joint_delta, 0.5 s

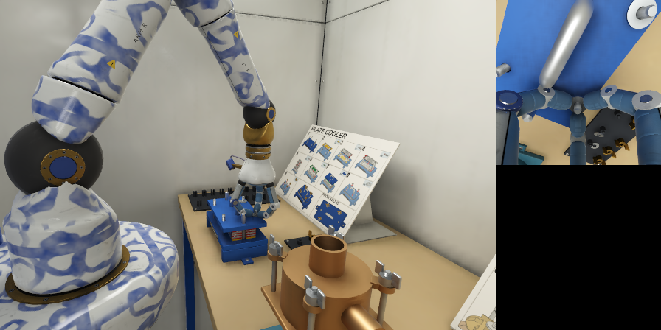R joints -5 25 4 119 -3 36 27, 452 57 935, 0 0 -100, 96 -28 0, 16, tips 0 -16 133, 13 7 133, -14 8 133. Torso joints 575. Base. Camera 53 -462 1232, 56 79 -25, 82 -57 2

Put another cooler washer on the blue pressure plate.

R500503500501500495500500t500499500i501500500m499500500 B500500500
